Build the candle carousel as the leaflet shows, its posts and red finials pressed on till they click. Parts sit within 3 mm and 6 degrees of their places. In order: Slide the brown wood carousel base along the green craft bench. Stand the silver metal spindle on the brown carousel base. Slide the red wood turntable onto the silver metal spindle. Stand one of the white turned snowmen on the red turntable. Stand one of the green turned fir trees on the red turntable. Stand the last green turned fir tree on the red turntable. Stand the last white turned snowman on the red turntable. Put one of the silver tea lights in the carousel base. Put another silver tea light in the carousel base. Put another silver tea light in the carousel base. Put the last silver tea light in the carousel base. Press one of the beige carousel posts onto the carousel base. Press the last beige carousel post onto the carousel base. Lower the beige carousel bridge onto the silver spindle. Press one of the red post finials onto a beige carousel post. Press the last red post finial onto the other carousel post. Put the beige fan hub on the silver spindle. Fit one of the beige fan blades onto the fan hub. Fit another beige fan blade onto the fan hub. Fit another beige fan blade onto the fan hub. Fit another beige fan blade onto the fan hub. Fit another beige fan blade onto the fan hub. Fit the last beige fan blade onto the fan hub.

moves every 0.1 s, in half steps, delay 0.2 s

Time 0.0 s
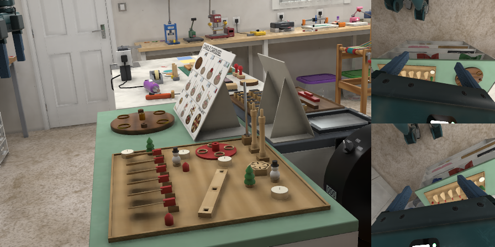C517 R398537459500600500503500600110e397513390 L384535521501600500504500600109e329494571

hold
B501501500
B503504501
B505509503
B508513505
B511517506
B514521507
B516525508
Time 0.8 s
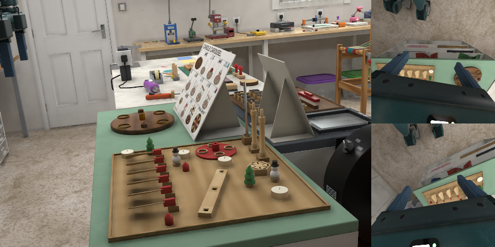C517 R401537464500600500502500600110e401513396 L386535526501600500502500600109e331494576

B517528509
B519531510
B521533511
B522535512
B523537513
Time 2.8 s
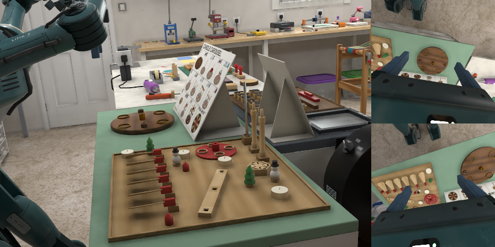C517 R437537546500600499487501599110e447513477 L413535605501600500487501599109e350494645

hold
hold
hold
hold
hold
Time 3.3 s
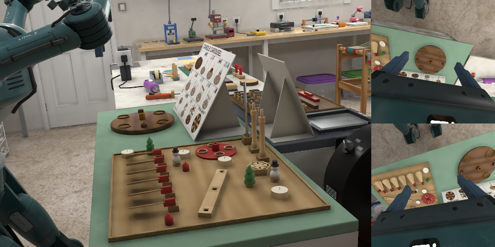C517 R437537547500600500486500599110e447513479 L413535606501600500487500599109e350494646

hold
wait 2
L499500502
L499500506498498499500
L498502508498496499500e490506501
L497502510499494497500e486504501
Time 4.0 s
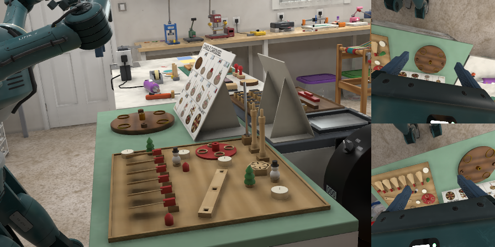C517 R437537547500600500486500599110e448513479 L413535607501600499486501599109e350495646

L496502511497494496500e483508502
L497504514497494498500e484512505
L496506516495492497500e484516505
L496506516496492495500e479518504
L495506518496492495500e478520506
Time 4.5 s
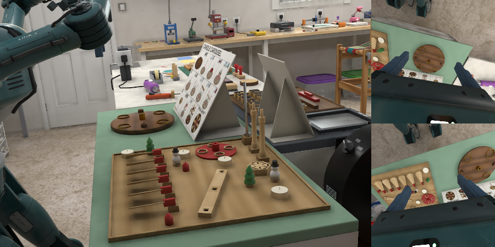C517 R437537547500600500486500599110e448513479 L412536610504600496480504598109e346498647

L495508518495490497500e480522507
L495510518493490496500e480526507
L496514516491492495500e478530506
L496514516491492495500e480532507
L497516514491492495500e482534508
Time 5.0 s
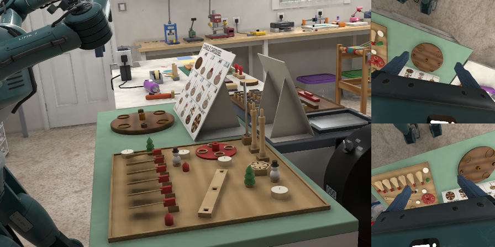C517 R437537547500600500486500599110e448513479 L411539615509599490472512595109e340505649

L499518511491494495500e488536509
L502520508490494497500e492536509
L504520505489496496500e492540509
L506520501489498496500e494542510
L507522499491498495500e501542510
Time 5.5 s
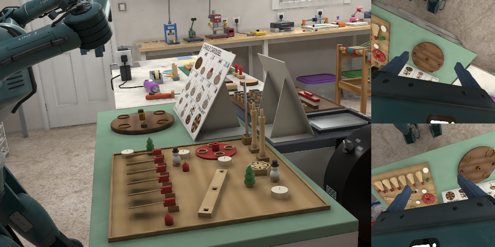C517 R437537547500600500486500599110e448513479 L411544618514597481468522592109e336515652

L510522494492500498500e509542512
L512522491492502498500e515538511
L516522488492504498500e517534510
L518520485493506496500e522534510
L517518482495506497500e525530509
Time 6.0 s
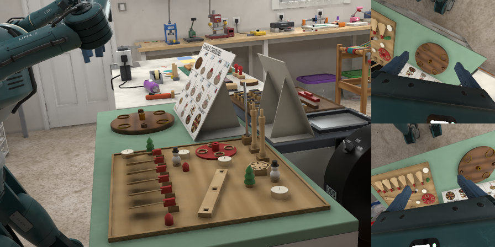C517 R437537547500600500486500599110e448513479 L414550616517595472470532590109e339525654

L518516480497506498500e526524510
L519514479498508499500e529516509
L521512479501510498500e530510508
L519512479501510498500e530508508
L518510480504508497500
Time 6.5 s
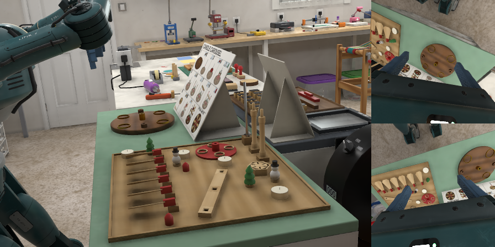C517 R437537547500600500486500599110e448513479 L419554611516594469476534591109e347531656

L517506482505508498500
L516506484507508499500e532496504
L515506485508508498500e531494501
L514504487510508499500
Re498500499 L512504491512506500500e521476500
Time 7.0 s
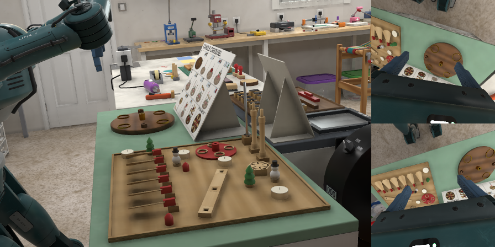C517 R437537547500600500486500599110e448512479 L423556606515595473484529594109e355531657

L511502497512504500500e511466497
L510502499514504499500e508462498
L511502501517504498500e511462497
L509500505517502498500e513460493
L507496508516500500500e506464497
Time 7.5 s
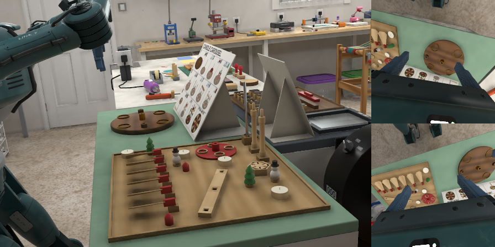C517 R437537547500600500486501599110e448513479 L426557604515597481489520597109e360526657

L504498509513500501500e506474497
L503500511512500500500e502478497
L503498511510498499500e497478496
L501496510510498499500e497480496
L501498510510498499500e497482496
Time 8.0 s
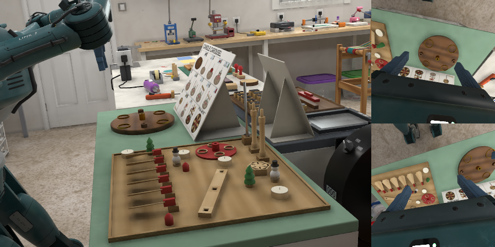C517 R437537547500600500486500599110e448512479 L427556607515599494488508599109e361518656

L501498510507498499500e497484496
L501496510505498498500e495486497
L500498509504498500500
L499498506504500500500
L500498504504500500500
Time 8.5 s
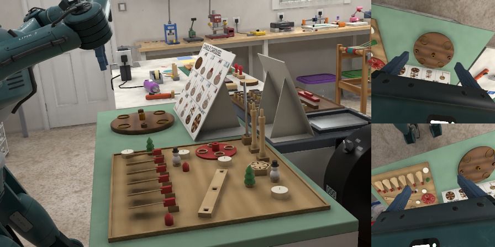C517 R437537547500600500486500599110e448512479 L427555609516599500487502599109e360514655

hold
hold
L509504505501500498500
L520512509500500496460
L531540510501500489460e506524506
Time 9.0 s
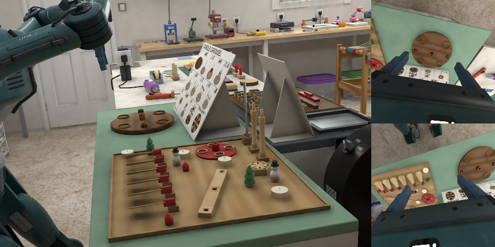C517 R437537547500600500486500599110e448513479 L429556611517598503487500599109e361514655

L540570511502500485460e506544510
L543588513502500480460e504556509
L545590514502500476460e495556509
L543590513502502476466e494544506
L543588513504502477500e500534504
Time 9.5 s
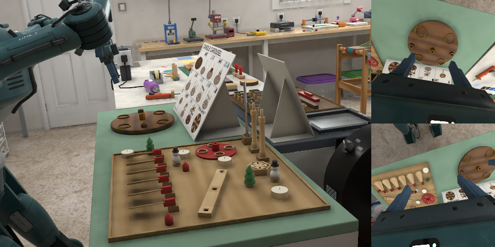C517 R438537547500600500486500599110e448513479 L439573613531595504486500599070e362524656

L543586513503500479500
L540578511501500482500
L530558508501500489500
L519538504501500494500
L511518501e509512500
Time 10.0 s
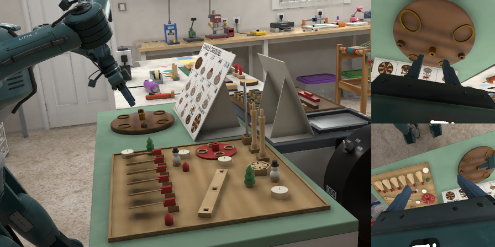C517 R437537547500600500486500599110e448513479 L449594616545589506487500599045e365529657

L503506499e500508500
hold
hold
L509514500
L518528501498500499500
